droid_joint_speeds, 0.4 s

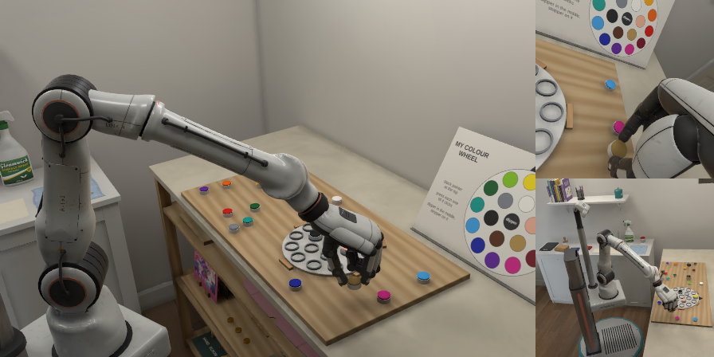R joints 50 4 116 -18 26 10, 433 -440 77, 1 0 -100, 54 -84 1, 12, tips 22 42 176, 22 88 178, 9 62 97, -14 57 87, -30 57 78. Torso joints 401. Base. Camera -443 -905 805, 71 55 -44, 58 -81 -7

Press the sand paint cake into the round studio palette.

[-0.56, -0.03, 0.02, -0.95, 0.34, 1.31, 1.00, 0.000, 0.000, 0.000, 0.000, 0.000, 0.000, 0.000, 0.001, -0.013, -0.002, 0.004, -0.013, -0.003, 0.004, -0.010, 0.000, 0.000, 0.000, 0.000]
